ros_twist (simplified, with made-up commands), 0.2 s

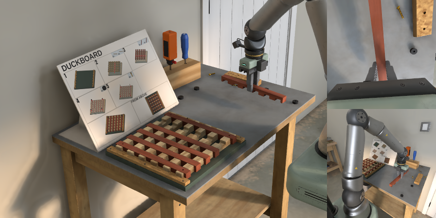R 431 -99 60, 0 0 -100, -11 -99 0, 21. Base. Camera -463 1446 897, 58 -67 -46, -77 -64 -4

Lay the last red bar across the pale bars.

twist: {linear: {x: 0.006, y: 0.198, z: 0.049}, angular: {x: 0.00, y: -0.01, z: 0.06}}
gripper: {position: 0.000}
cmd_vel: {linear: {x: 0.000, y: 0.000}, angular: {z: 0.00}}
